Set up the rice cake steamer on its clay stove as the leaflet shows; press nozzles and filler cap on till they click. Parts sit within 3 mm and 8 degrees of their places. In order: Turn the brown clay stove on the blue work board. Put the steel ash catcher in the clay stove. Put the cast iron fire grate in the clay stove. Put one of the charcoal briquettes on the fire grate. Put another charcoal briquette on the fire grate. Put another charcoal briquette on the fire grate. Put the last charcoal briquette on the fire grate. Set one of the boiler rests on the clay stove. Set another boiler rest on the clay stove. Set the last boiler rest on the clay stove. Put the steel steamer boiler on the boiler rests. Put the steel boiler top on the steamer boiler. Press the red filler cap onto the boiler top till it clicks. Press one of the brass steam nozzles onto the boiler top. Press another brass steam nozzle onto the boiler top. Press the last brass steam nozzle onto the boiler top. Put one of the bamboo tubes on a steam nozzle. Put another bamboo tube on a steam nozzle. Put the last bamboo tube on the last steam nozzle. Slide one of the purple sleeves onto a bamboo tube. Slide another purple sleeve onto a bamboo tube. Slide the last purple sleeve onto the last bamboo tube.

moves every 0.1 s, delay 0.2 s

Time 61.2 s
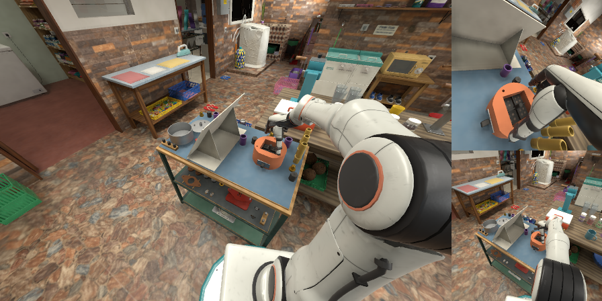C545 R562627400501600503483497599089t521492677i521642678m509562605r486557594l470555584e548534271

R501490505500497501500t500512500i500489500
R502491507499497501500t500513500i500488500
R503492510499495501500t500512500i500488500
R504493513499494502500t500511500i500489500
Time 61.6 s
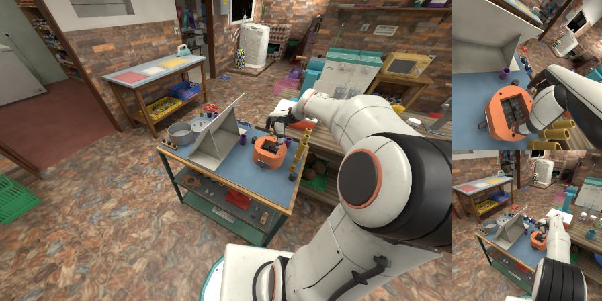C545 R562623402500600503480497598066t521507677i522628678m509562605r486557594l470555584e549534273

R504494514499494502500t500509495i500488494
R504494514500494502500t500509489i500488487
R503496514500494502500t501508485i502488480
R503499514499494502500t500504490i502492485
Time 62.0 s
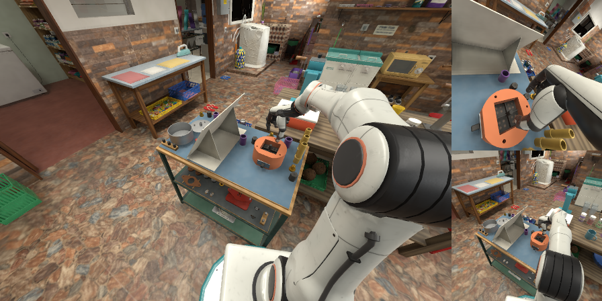C545 R563621408497600501471499596042t522522674i522610674m509562605r486557594l470555584e552536281

R504501514499493502500t501505489i501497493
R504501514500493502500t501506495i500498499
R504501514500494502500t501504495i500499500
R504502514499494502500t502502498
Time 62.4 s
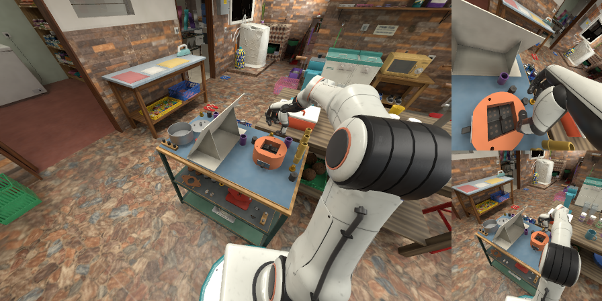C545 R565620414495600499461499592029t523531658i524600657m509562605r486557594l470555584e555540290

R504503515499493502500t500501499
R503504515499493502500
R503505514499494502500t499500500
R503506514499494502500
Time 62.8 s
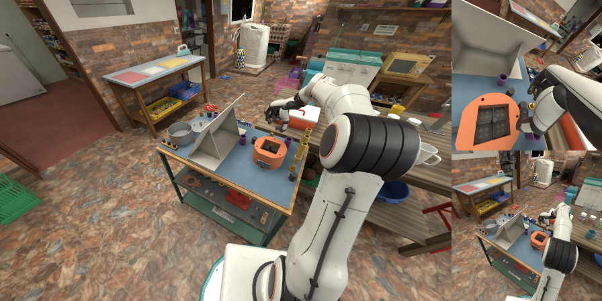C545 R566622422492600496451500587025t524534655i524599657m509562605r486557594l470555584e559546300

R504508514499494501500
R504511514499494501500
R503512514499493502500
R503512514500494502500
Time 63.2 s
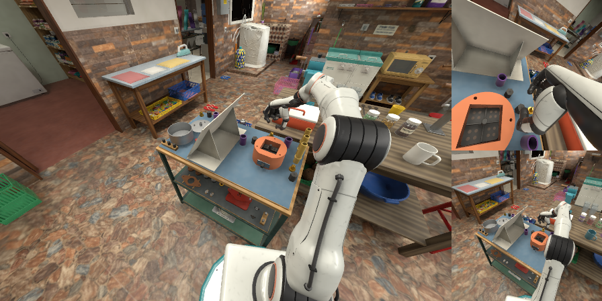C545 R567625427491599493444501583026t523534655i524599657m509562605r486557594l470555584e563554311

R503513511500495501500
R502515508500496501500
R501517506499497501500
R501517505500498501500
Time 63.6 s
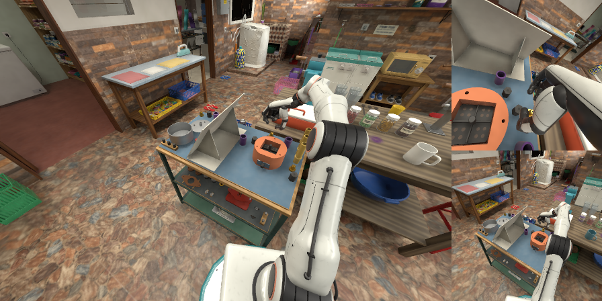C545 R569631433490599491436500577026t523534655i524599657m509562605r486557594l470555584e566563319

R501515504500498500500
R501513503
R500511502500499500500
R500509500
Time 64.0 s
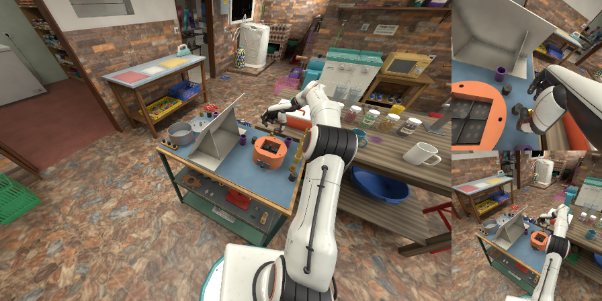C545 R569638435490599490434501575026t523534655i524599657m509562605r486557594l470555584e568569323

R500508499
R500507499
R500504499
hold
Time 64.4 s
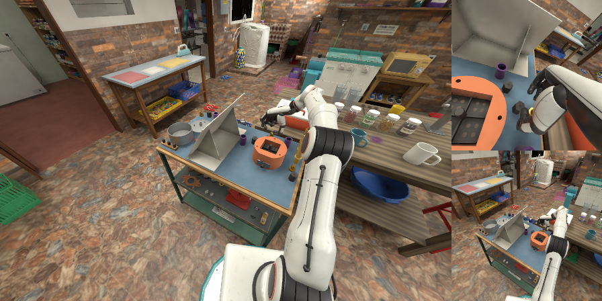C545 R569643436490599490433501574026t523534655i524599657m509562605r486557594l470555584e568570324

hold
hold
hold
R499510499501500501500
R498521498
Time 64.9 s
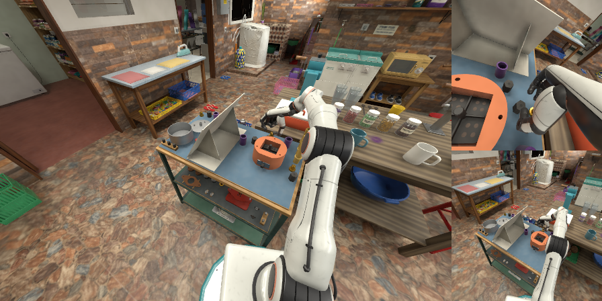C545 R569644436490599490433501574026t523534655i524599657m509562605r486557594l470555584e568570324

R498525497
R498521497
R499512497
hold
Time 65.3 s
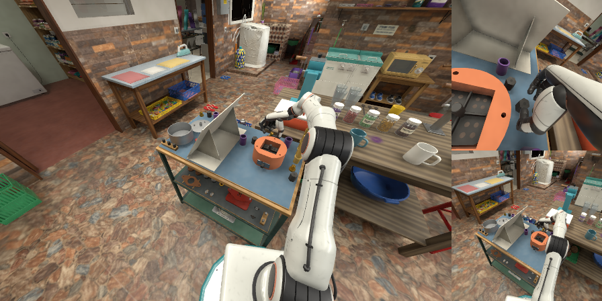C545 R568653435489599490433500574026t523534655i524599657m509562605r486557594l470555584e568570324

R500498499
hold
Rt501504500i500497500
Rt501506500i501495500
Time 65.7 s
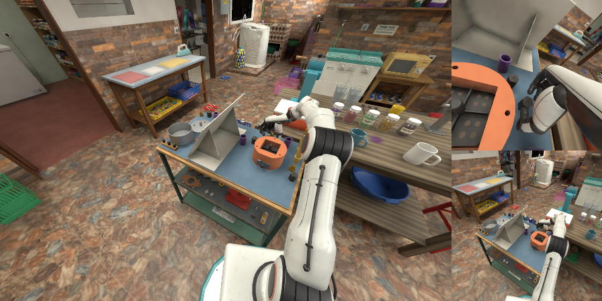C545 R568654435489599491433499574026t523534655i524599657m509562605r486557594l470555584e568570324

Ri501495500
Rt500503500i500495500
Rt500502500i500495500
Rt500502500i500495500
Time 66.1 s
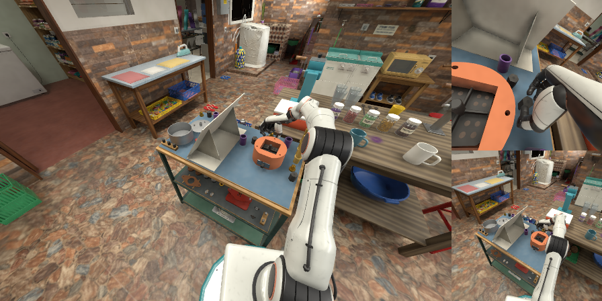C545 R568654435489599491433499574017t524539655i524593657m509562605r486557594l470555584e568570324

Rt501502500i501495500
Rt500500499i500499500
Rt500504498i501494497m500500498r500500499l500500499
Rt501510495i502489494m500500495r500500496l500500496
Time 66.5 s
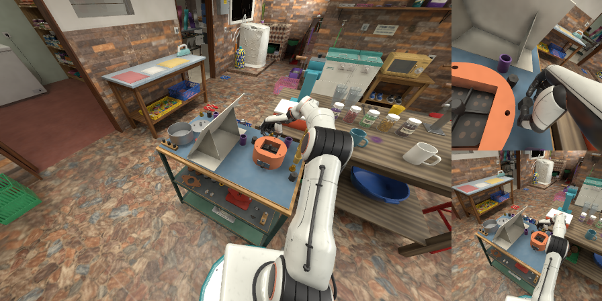C545 R568654435489599491433499574014t524541655i525590657m509562605r486557594l470555584e568570324

Rt502515494i503485492l501500496
Ri502486493m500500495r500500496l501501496
Rt501517494i502485494m500500496r500500496l501501496
Rm500500496r500500496
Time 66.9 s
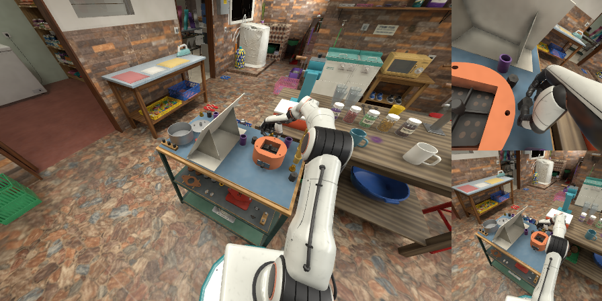C545 R568654435489599491433499574012t525542654i525588656m509562600r486557589l470556580e568570324

Rm500500496r499501496l500501497
R500498499i503484493m500500496r499501496l500501497
R501490500m500500496r500501496l500501497
R501480501t502517493m500501496r500501496l500501497
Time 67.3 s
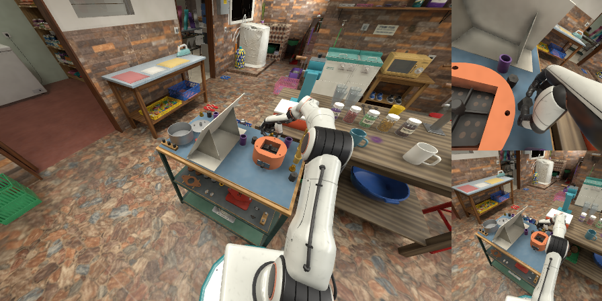C545 R568654435489599491433500574012t524542655i525588657m509562594r486558584l470557576e568570324

R502466501
R501458500i503485492m500502498r499502498l500501499
R498454494500497500500
R493455486500493500500
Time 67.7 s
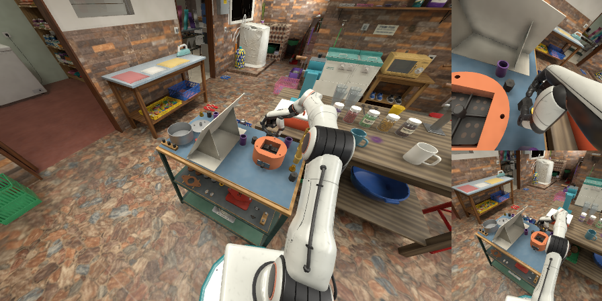C545 R569641435489599491433499574012t524542655i525588657m509563590r486559580l469559573e568568323

R488461477500489500500
R484468470499486500500
R483478466499485500500
R484488467499485500500
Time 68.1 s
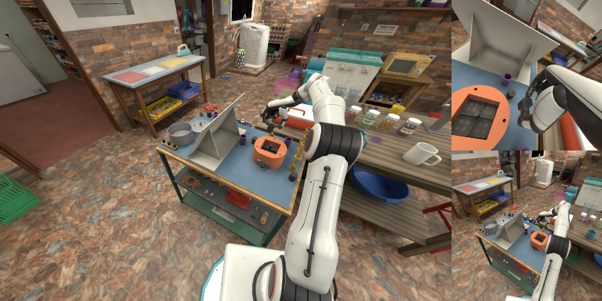C545 R564625427491599491423499564013t524542655i526588657m509564589r485560580l469559573e565561317

R488502477498489501500
R493512488498494501500
R498512495
R499504497
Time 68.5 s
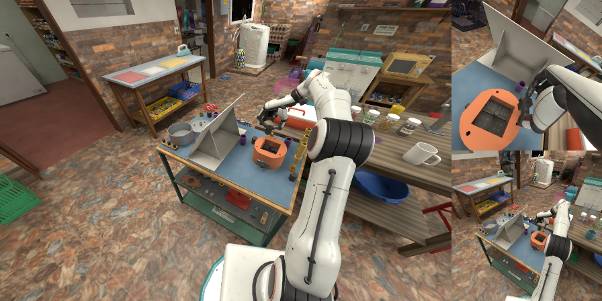C545 R559624417493599490414499551013t524542655i526588657m509564589r485560580l469559573e563556313

hold
hold
R500500488498501500500
R499502478497503500500
R499507478497504500500
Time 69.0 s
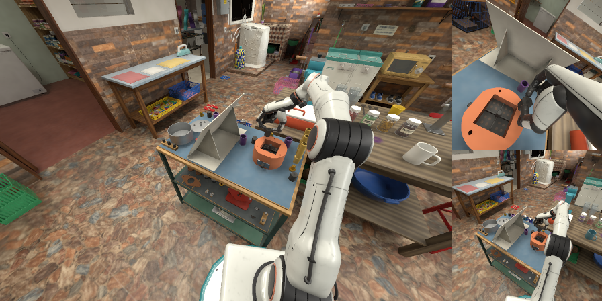C545 R559626414492599487414500551013t524542655i526588657m509564589r485560580l469559573e563556312

R499513484
R500520491498501501500
R501522496
R501521499500500500500
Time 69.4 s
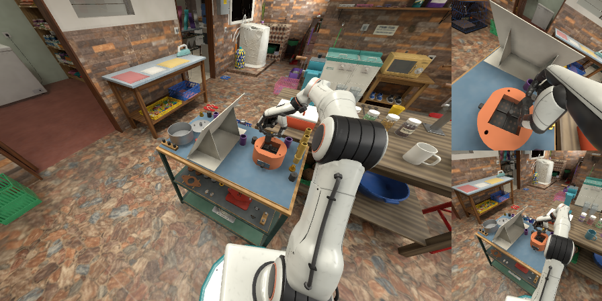C545 R559630408492599485416501554013t524542655i526588657m509564589r485560580l469559573e562552308

R500517499
R500510499
hold
R500500499
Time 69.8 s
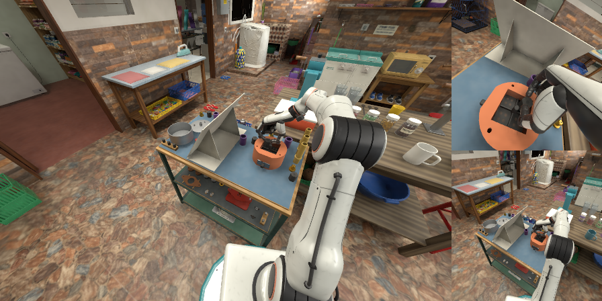C545 R559639408491598484416501554013t524542655i526587657m509564589r485560580l469559573e562553309

hold
Rt502513495i501489495r500501499
R500501499t501504498i501496498
Rt500499500i500501500r500499500
Rr500499500
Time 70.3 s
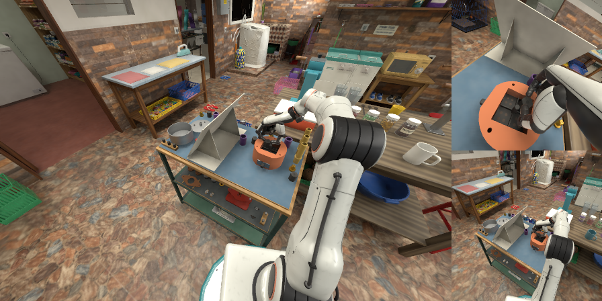C545 R559639408491598485416501554013t525542655i525588657m509564589r486560580l469559573e562553309

Rt500498500i500502500
Rt500497500i500503500
R500498499t500496500i500504500
R500489499t499497500
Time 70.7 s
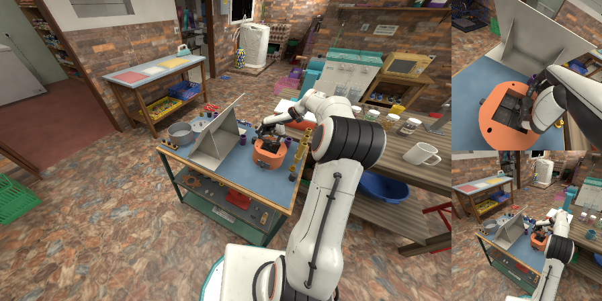C545 R559639408491598484416501554017t525539655i526590656m509564589r486559580l469559573e562553309

R500482499t499500500i499502500m500498506r500498503l501498505
R500486499t500502500m500497510r500498509
Ri499501500m500498511l501497505
Rm500500509l501499506
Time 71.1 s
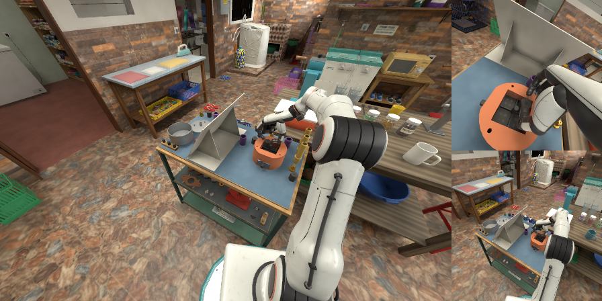C545 R559634408491598485416501554018t524538655i525593656m509562595r486557584l469557577e562552308

Rt500501500r500500503l501499505
R500498499m500501503r500500503l500501504
R500494499r500500503l500500503e500495501
R500486499r500500503e500487501
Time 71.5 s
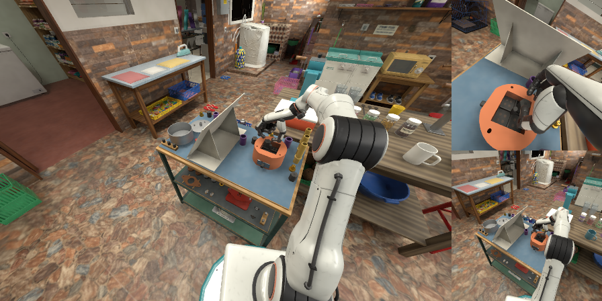C545 R559634408491598484416501554018t524539655i524594656m509562604r486557590l470556582e562552308

R500478499e500481500
R500474499e500479500
R500474499e500479500
R500476499e500479501
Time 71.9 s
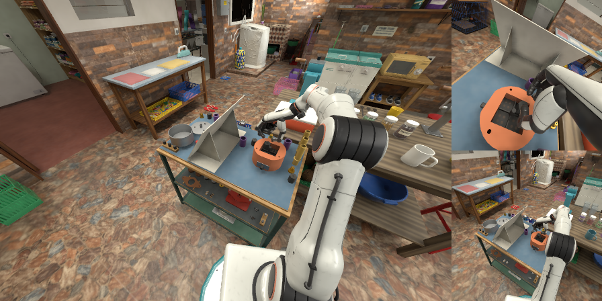C545 R559633408491598485416501554018t524539655i524594656m509562605r486557593l470556585e562551308

R500483499e500481501
R500490500m500500501e501485502
hold
hold
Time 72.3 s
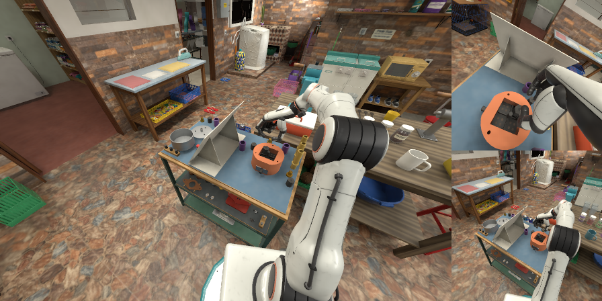C545 R559633408491598485416501554018t524539655i524594656m509562605r486557593l470556585e562551308

hold
hold
R499491502t500499500i500501500
R497485507t499494500i499505500
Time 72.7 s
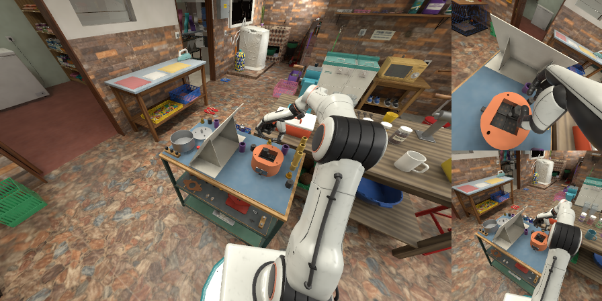C545 R559635408491598484416501554017t524539655i524594656m509562606r486557594l470556585e562552308

R493494519499499501500
R489509531497499502500
R488523535497499502500
R488528534498500502500
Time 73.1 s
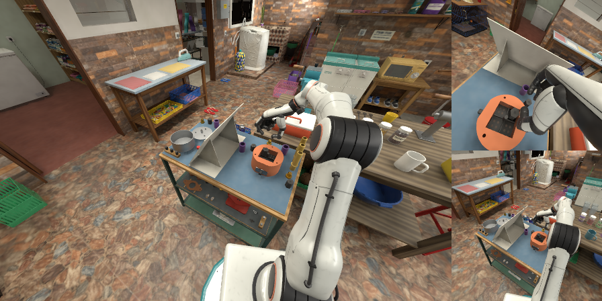C545 R557632414490598483416501554025t523534655i524599657m509562606r486557594l470556585e563559316

R489531531499500502500
R489534529499500502500
R491536525500500502500
R493536520500500501500
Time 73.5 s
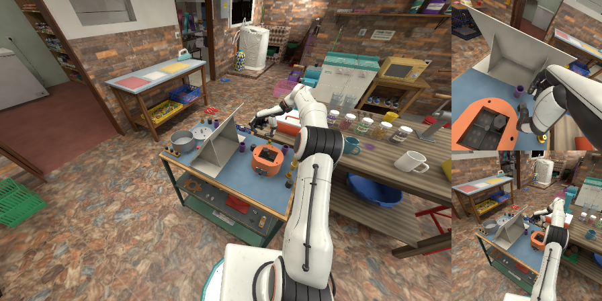C545 R552644428488597478415501553026t523534655i523599657m509562606r486557594l470556585e564578331

R496530512
R498521505501500501500
R500510501
hold
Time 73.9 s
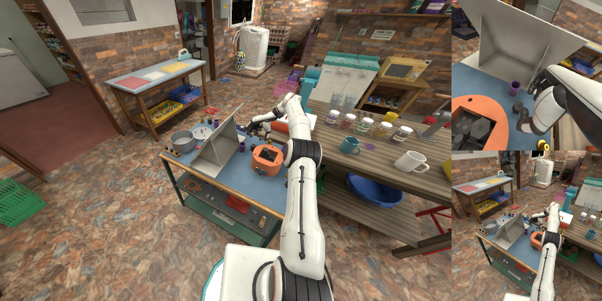C545 R549658435487596477415501552026t523534655i523599657m509562606r486557594l470556585e564592337

hold
hold
R499510496501500500500
R497520493
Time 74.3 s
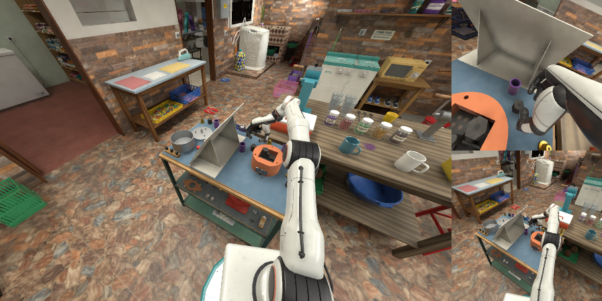C545 R549660436486596477415500553026t523534655i523599657m509562606r486557594l470556585e564592337

R496524492501500500500
R497521494
R498512496
hold
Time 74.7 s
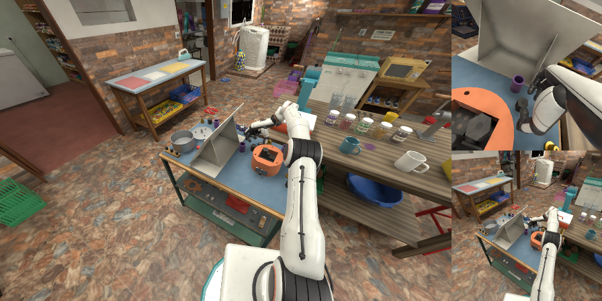C545 R548669434486597478415500552026t523534655i523599657m509562606r486557594l470556585e563589336

hold
R501499499
hold
hold
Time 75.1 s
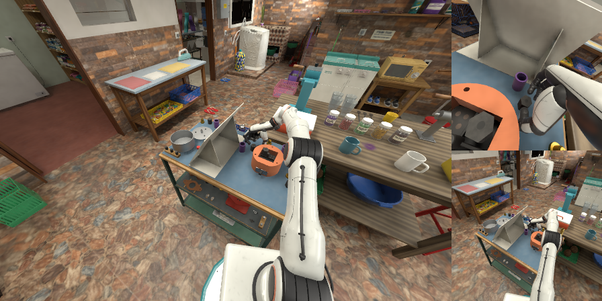C545 R547671433486597479415499553026t523534655i523599657m509562606r486557594l470556585e563588335

Rt501509500i501495500
hold
Rt501506500i501495500
Ri500495500
Ri500495500
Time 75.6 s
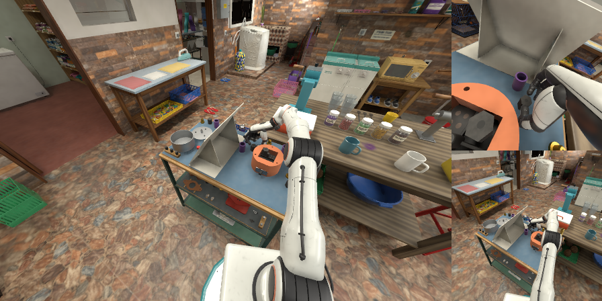C545 R547671433486597479415499553015t524542655i525593657m509562606r486557594l470556585e563588335

Rt500501500i500495500
Rt500500499i501498499
Rt500507496i501493496m500500496r500500497l501500497
Rt501513494i502487493m500499495r500500496l501501496
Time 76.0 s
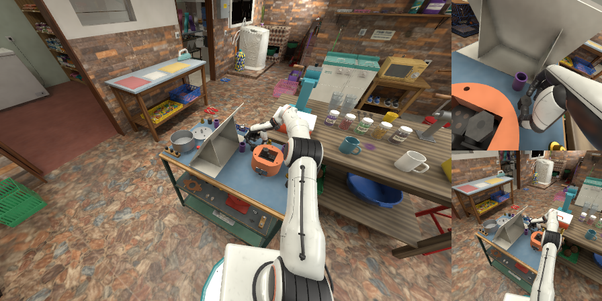C545 R547671433486597479415499553014t524541655i525590656m509562605r486557593l470556585e563588335

Rt501514494i502487494m500500495r500500496
Rt502516494i503485494m500500495r500500496l501501496
Rm500500496r500500496
Rm500500496r500501496l501501497
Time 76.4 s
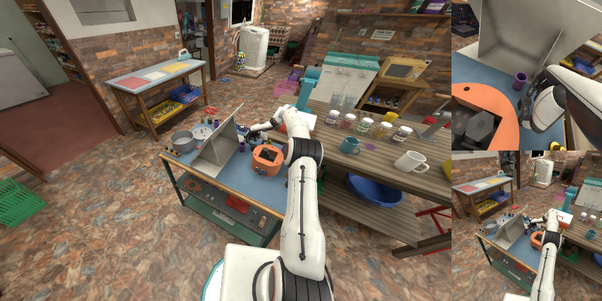C545 R547671433486597479415499553012t524542654i525589656m509562599r486557589l470557580e563588335

Ri502485493m500500496r500501496l500501497
Rm500500496r500501496l500501497
R500494500m500500496r499501496l500501497
R502483502
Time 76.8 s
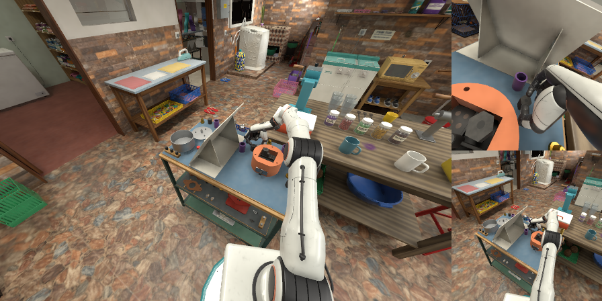C545 R548670433486597478415500552012t525542655i525589656m509562593r486558583l470558575e563588335

R503469501m500501497r499502498l500501498
R503456498
R503451489
R504451478m500501499r500502499l500500499
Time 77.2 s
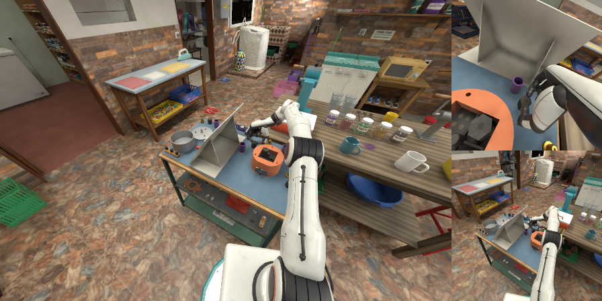C545 R548659433486597479415499552012t525542655i525588656m509563590r486560580l469559573e564586334

R504456468
R504458463499499501500
R505462460
R506468458
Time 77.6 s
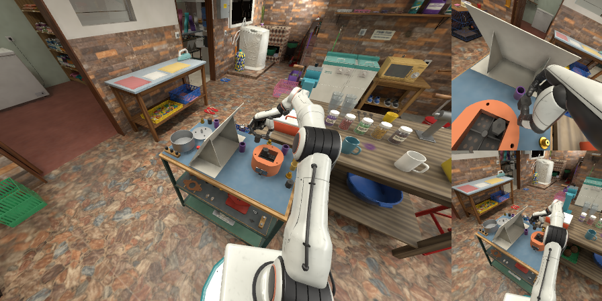C545 R550640422486597480415499552013t525542655i525588656m509564589r486561580l469559572e563567323

R505481463498499500500
R502501476
R501511488
R500508495
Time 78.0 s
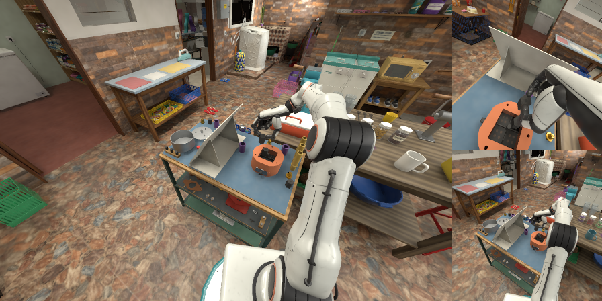C545 R552632408486597480415499552013t525542655i525588656m509564589r486561580l469559572e561554311

hold
R500499498
hold
R503501495500499500500
R508505489499499500500
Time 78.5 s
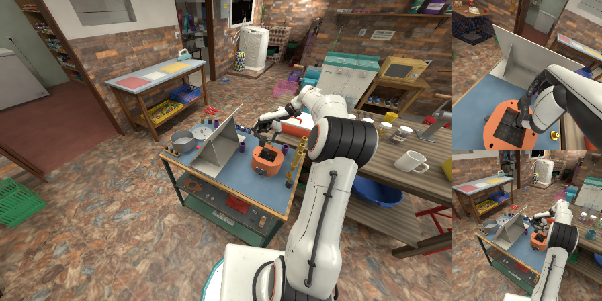C545 R552634406486597478414499552013t525542655i525588656m509564589r486561580l469559572e562554311

R514509482
R519511477499499499500
R520512476
R518513477498499499500
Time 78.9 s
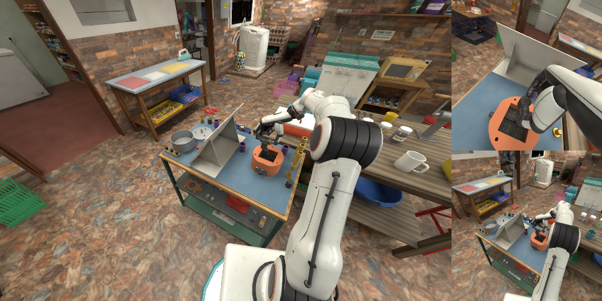C545 R556637401486596477414500551013t525542655i525588656m509564589r486561580l469559572e563552308

R514515482
R507518490
R502520496
R501521499
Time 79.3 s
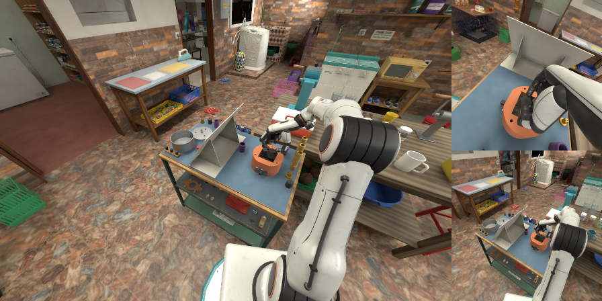C545 R563644393487596476413501550013t525542655i525588656m509564589r486561580l469559572e565551306

R500519499
R500516499
R500511499
R500505499
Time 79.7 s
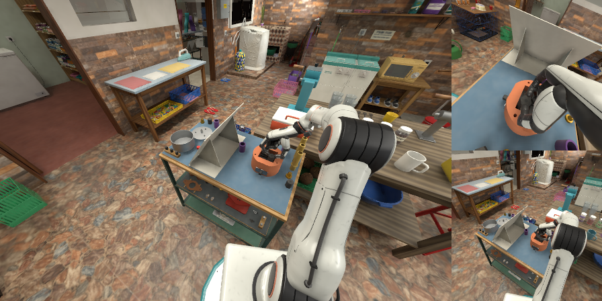C545 R564653392487596475413502550013t525542655i525588656m509564589r486561580l469559572e566553308

hold
hold
R500501499t500508497i501492497
Rt499500500i500499500
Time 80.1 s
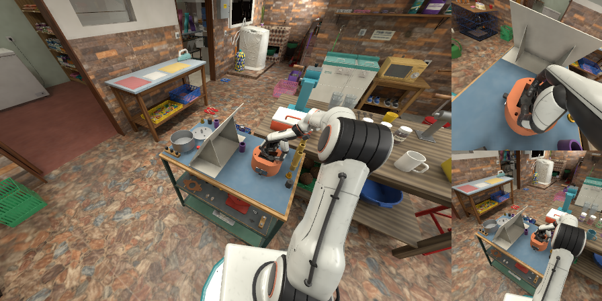C545 R564655392488596475413502550013t525542655i525588656m509564589r486561580l469559572e566554309

Rt500499500i500501500
R500501499t500498500i500502500
Rt500498500i500503500
R500497499t500497500i500503500
R500488499t499496500i499503500
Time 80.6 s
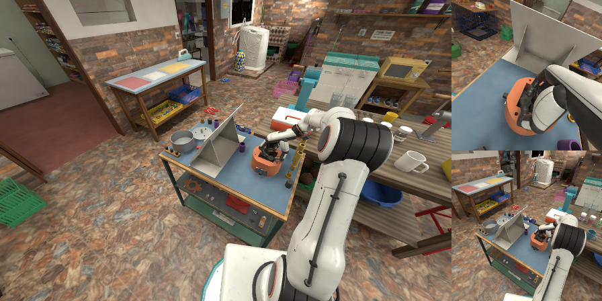C545 R564656392488596475413502550016t525540655i525591656m509564589r486561580l469559572e566554309

R500477499t499498500i499503500m500499503r500499502l500499502
R500465499t499500500m500499508r500497505l501498505
R500455499m500499508r500495506l502496506
R500451500t500501500m500500509r500498508l501498507
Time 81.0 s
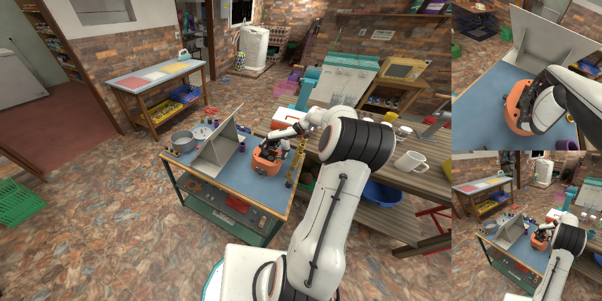C545 R564649392488596475413502550020t524537655i524594656m509563591r486560581l468559574e565551306

R500451500t500501500m500500508
R500449500m500499507r500501505l501500505
R500449499r500500503
R500449499r500500503
